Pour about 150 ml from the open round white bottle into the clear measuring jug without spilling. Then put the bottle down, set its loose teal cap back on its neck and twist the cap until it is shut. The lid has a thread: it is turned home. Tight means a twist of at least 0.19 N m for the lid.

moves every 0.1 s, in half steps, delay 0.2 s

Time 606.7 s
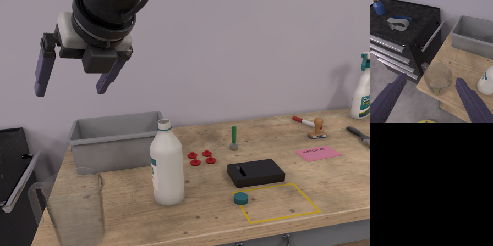C521 R455531368448565555580516557080e431502289

hold
R507508508
R516518519503504500500
R526532535507508500500
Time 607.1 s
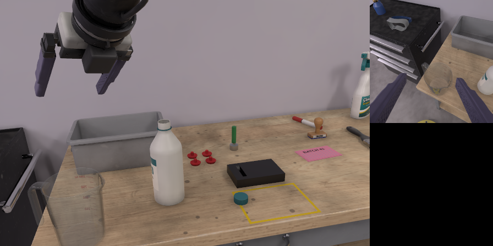C521 R455531369448565555580516557080e431502289

R536544549510508500500
R542552557511510498500
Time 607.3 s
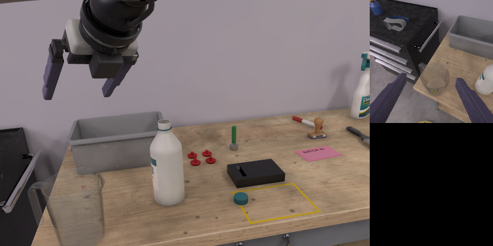C521 R457533371449565557582515556080e432502290

R544552558511510498500
R547552558511512498500
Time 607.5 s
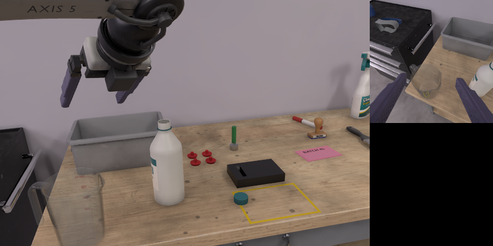C521 R461539377451562561583513554080e435501292

R547554558511512498500
R545554556511512498500
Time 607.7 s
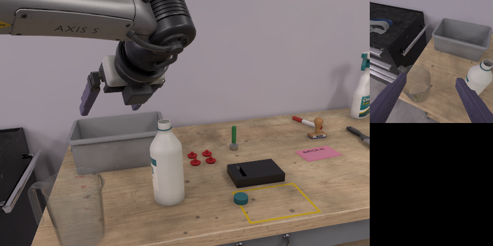C521 R466544384453560565585511551080e439501295

R544552558510510497500
R546552559510510497500
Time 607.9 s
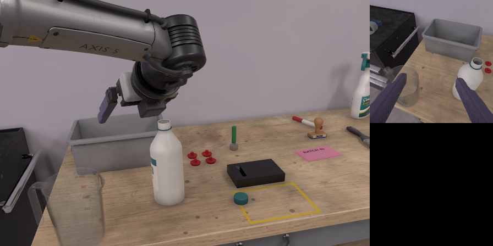C521 R471550390457557570587508548080e443500299

R547552558511512498500
R545552556511512498500
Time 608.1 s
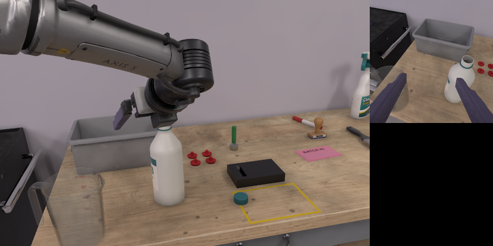C521 R476556397460555573589506545080e448500303

R545552556511512498500
R538544549511510498500
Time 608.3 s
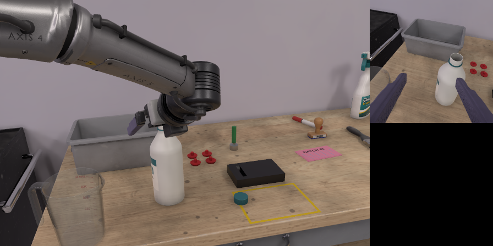C521 R481562403463552577591504541080e454501308

R530534537508508499500
R519520522
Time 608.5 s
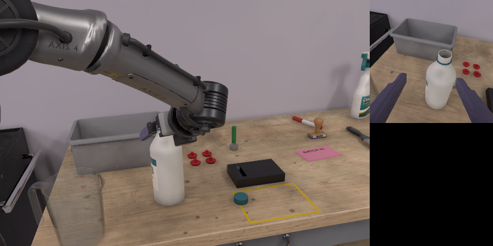C521 R486568409466549580593502538080e459502313

hold
hold
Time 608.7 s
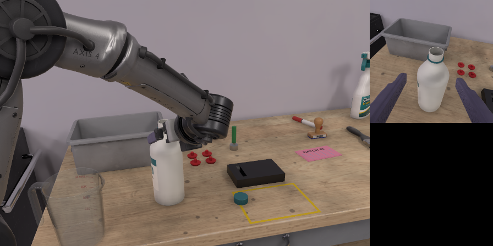C521 R489571413468547582594501535080e463503317

hold
hold
R492504517
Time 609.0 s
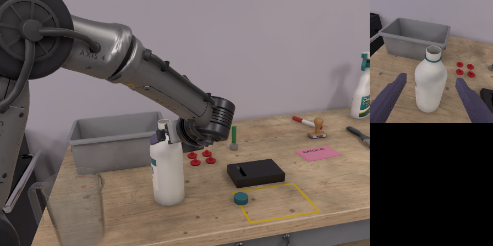C521 R489571413469547583594500535080e464504318

R486510535
R482516551
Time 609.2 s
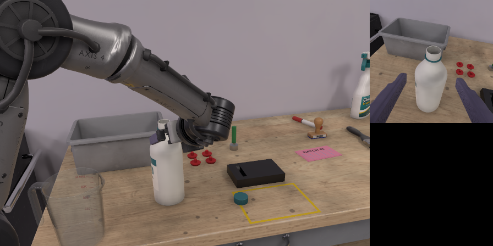C521 R489571413469547583594500535080e464504318

R479520562
R478522563
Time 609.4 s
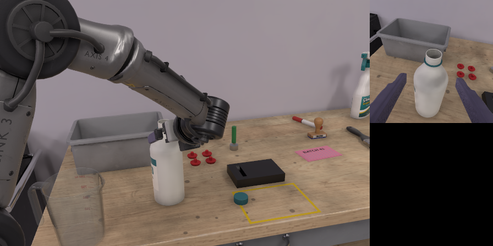C521 R487573418469547583594500535080e465504320

R481526556
R488530536
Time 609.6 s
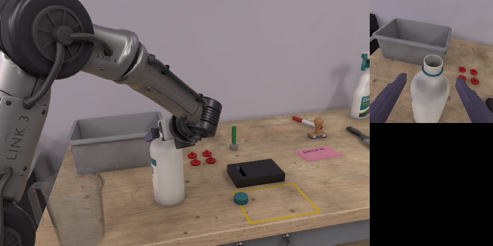C521 R485575425469547582594500535080e466505324

R492536517
R498538506
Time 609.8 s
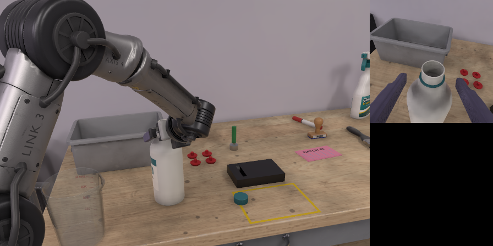C521 R483578431469547582594500535080e468507329

R500540500
R501542498
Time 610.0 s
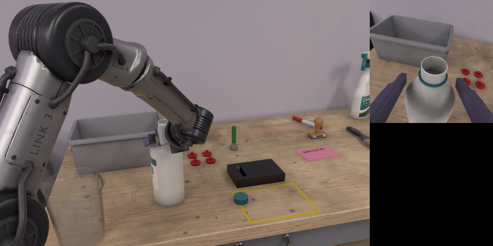C521 R482582432469547582594500535080e469509332

R500542500
R500540500
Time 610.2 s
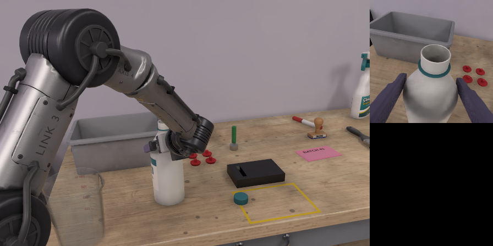C521 R482587432469547583594500535080e470510334

R500538500
R500534500
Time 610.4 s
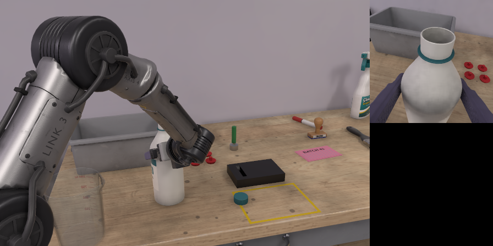C521 R483592432469547583594500535080e472512336

R500526500
R500514500
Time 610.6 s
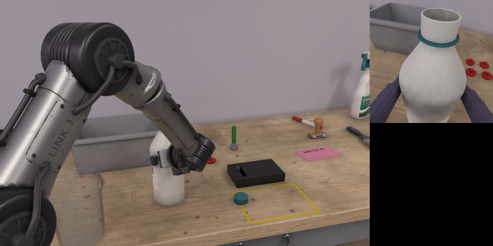C521 R483596432469547583594500535080e473514338

hold
hold
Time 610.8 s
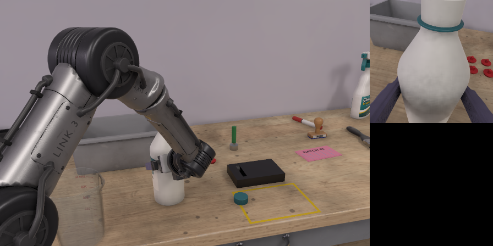C521 R482598432469547583594500535080e474515339

R498500499500500500486
hold
R500500500
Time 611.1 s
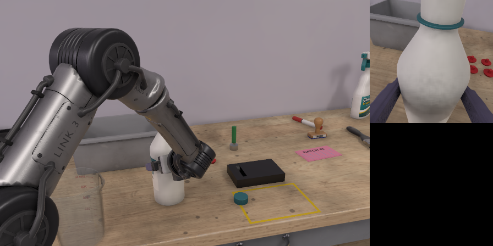C521 R483598432469547583594500535080e474515340

hold
hold
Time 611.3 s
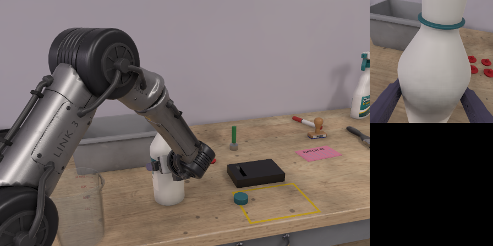C521 R482598432469547583594500535077e474515339

hold
R500490500501500498500
R497480500502498497500
R488460499507494490500
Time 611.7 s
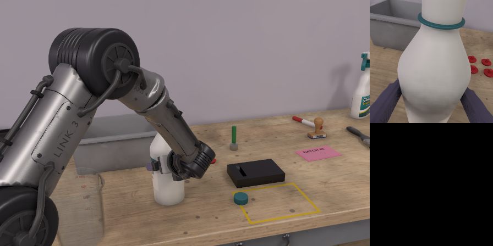C521 R482598432469547583594500535077e474515339

R481450496512490484500
R475450494516486479500
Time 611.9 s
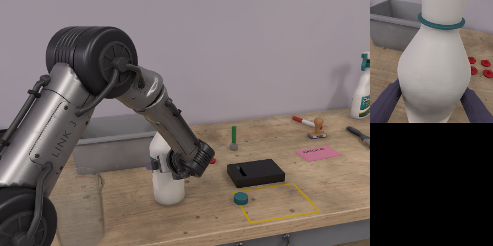C521 R482597432469547583593499536077e473514339

R472460491518482476500
R470472493518482476500
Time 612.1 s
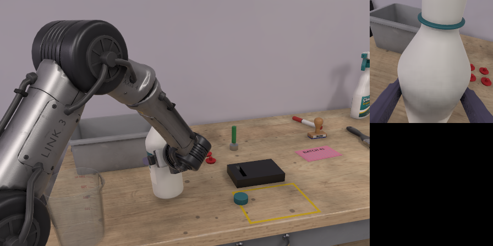C521 R480591432469545583592492539077e471512335

R469482492518482476500
R469490492519482474500
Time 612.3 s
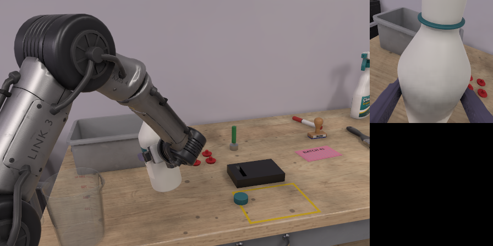C521 R477587431467543584588481544077e468511333

R470496493519484474500
R470498493518484476500
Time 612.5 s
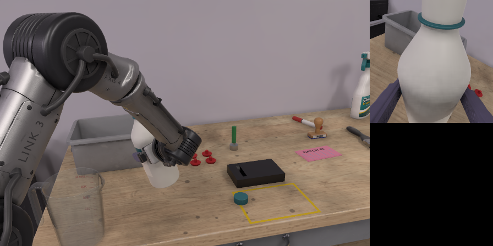C521 R473585430465540585582470548077e467511331

R469500492518482476500
R469504492516482475500
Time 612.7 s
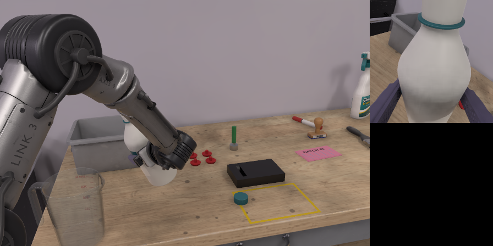C521 R470585429464537586576458550077e466511330

R469506492518482473500
R469508492519482474500
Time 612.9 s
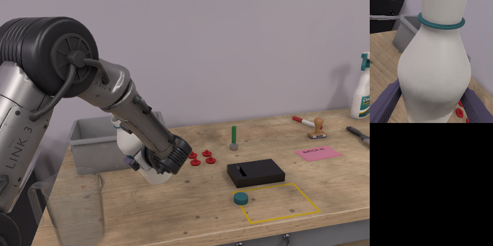C521 R467585428462535585568448552077e465512330

R469508492519482474500
R474500491519486474500
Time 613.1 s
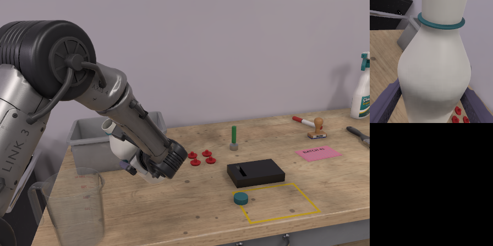C521 R463586427459533585559438552077e464513330

R479492492521490476500
R488482493524494475500
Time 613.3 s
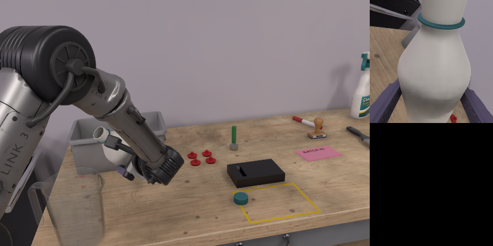C521 R460587426457531585549429551077e464514330

R494476495525498476500
R497476498526500479500
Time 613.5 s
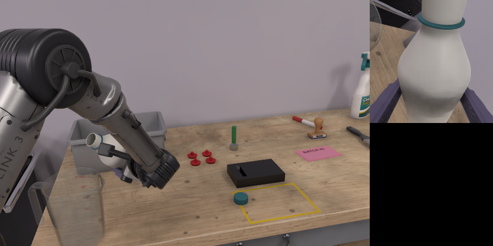C521 R457586425456528585540421547077e463514329

R500480500526500479500
R502480501524498481500
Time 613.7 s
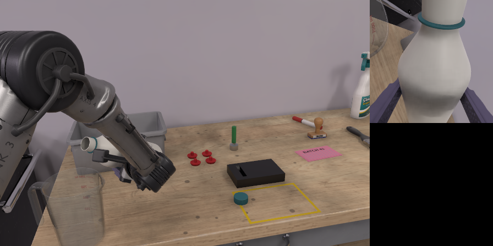C521 R457584425458524587532414539077e461514327

R500480500520498483500
R500480500519500484500
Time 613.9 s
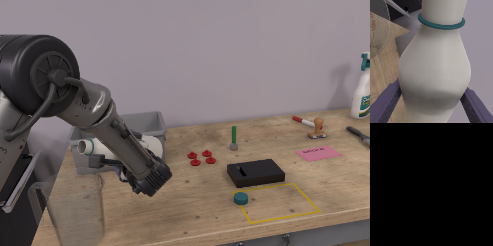C521 R457582425460519589525408531077e461515326

R500478500518500486500
R500484500514500488500
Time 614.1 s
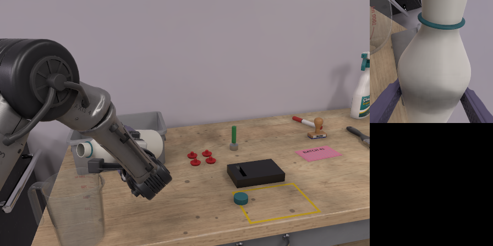C521 R457580425460514590519405523077e460516325

R500486500510500493500
R500492500505500496500
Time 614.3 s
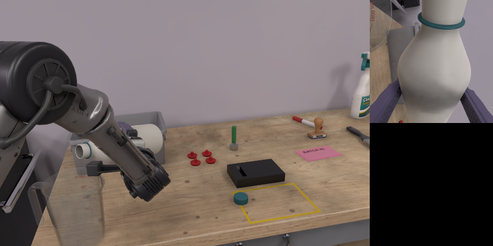C521 R457578425461510591514402517077e460516325

hold
hold
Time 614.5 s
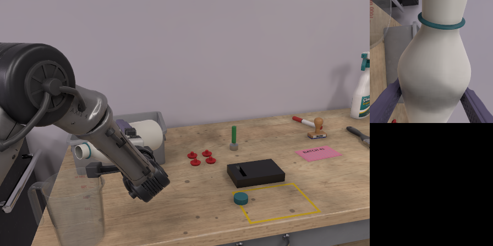C521 R457576425461508592511401513077e460517324

hold
hold
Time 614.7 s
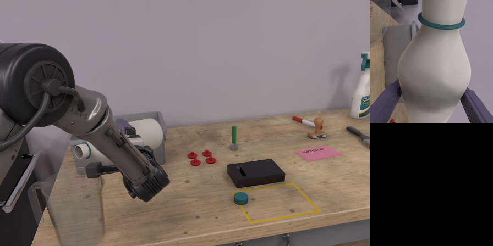C521 R457576425461508592510401512077e460517324

hold
hold
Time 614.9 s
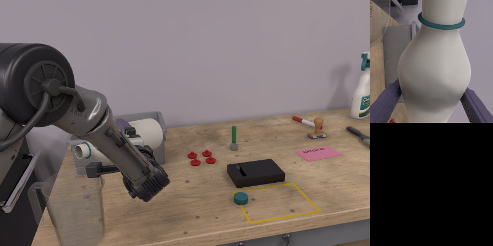C521 R457576425461508592510401512077e460517324

hold
hold
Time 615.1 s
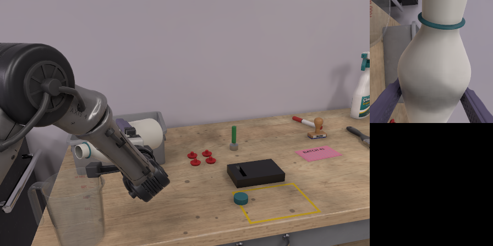C521 R457576425461508592510401513077e460517324

hold
hold
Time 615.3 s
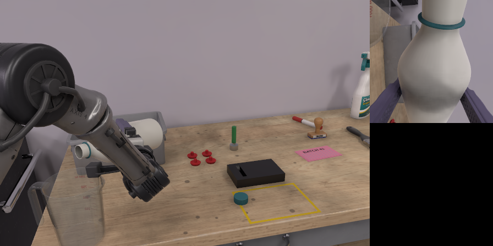C521 R457576425461508592510401513077e460517324

hold
hold
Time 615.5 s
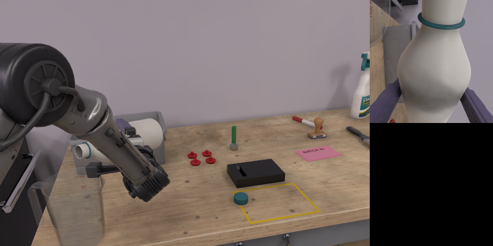C521 R457576425461508592510401513077e460517324

hold
hold
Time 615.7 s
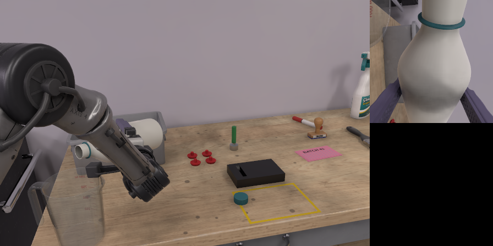C521 R457576425461508592510401513077e460517324

hold
hold
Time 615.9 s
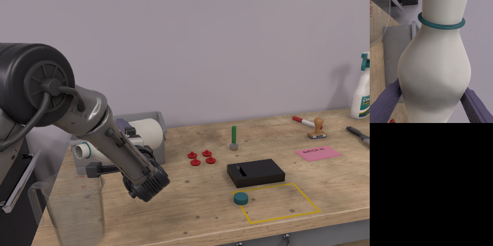C521 R457576425461508592510401513077e460517324

hold
R500492500505500496500
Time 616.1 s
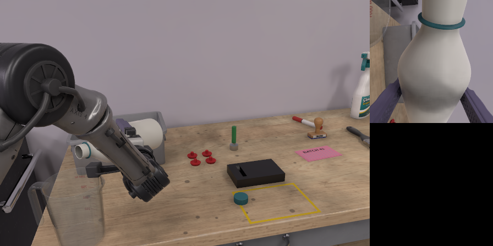C521 R457576425461508592510401513077e460517324

R500488500510500493500
R500486500510500493500
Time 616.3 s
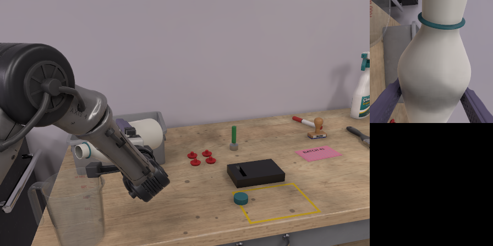C521 R457576425461508592510401513077e460517324

R498486499509500492500
R498486499509500492500
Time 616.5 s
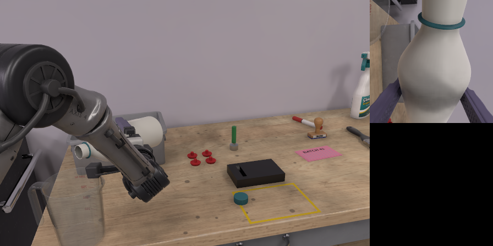C521 R457575425461505592508401509077e460517324

R498488499508500493500
R501490498506500495500
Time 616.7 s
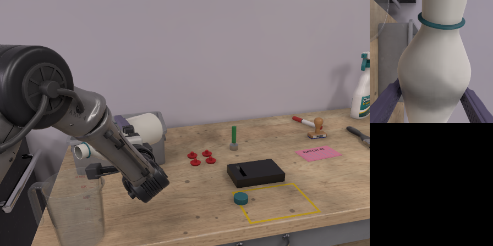C521 R457574425461504592505400506077e459517323

R500490500505500496500
R500492500505500496500
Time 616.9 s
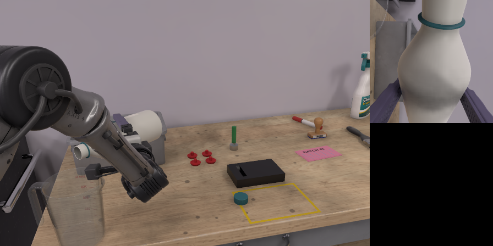C521 R456572425461502592502400503077e459517323

R498494499505500496500
R498494499504500498500
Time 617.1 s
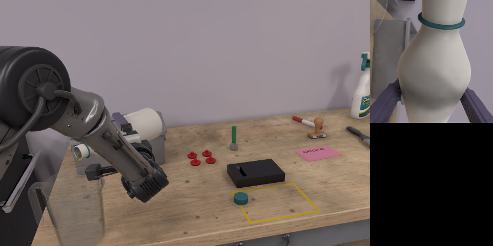C521 R457572425462501592501400501077e459517323

hold
hold
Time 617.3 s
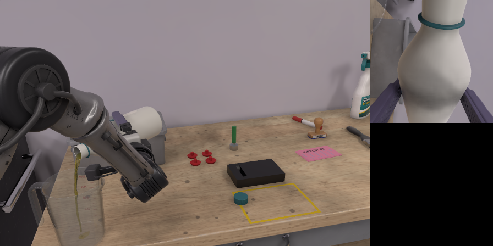C521 R456571425462500592499400499077e459517323

hold
hold
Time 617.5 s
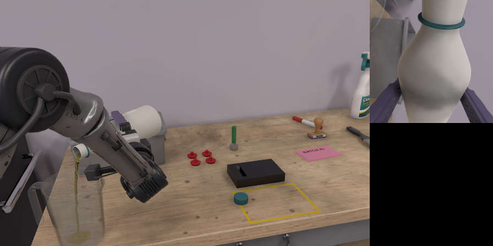C521 R456571425462499592499400499077e459517322

hold
hold
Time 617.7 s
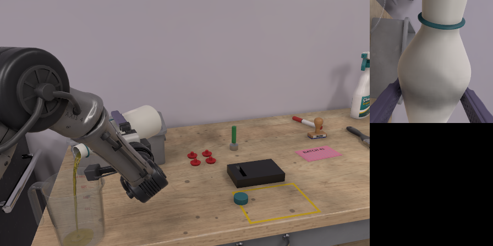C521 R456571425462499592499400499077e459517322

hold
R500498500501500498500
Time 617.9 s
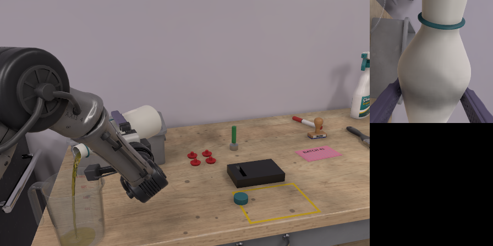C521 R456571425462499592499400499077e459517322

R500496500502500497500
R500494500504500498500
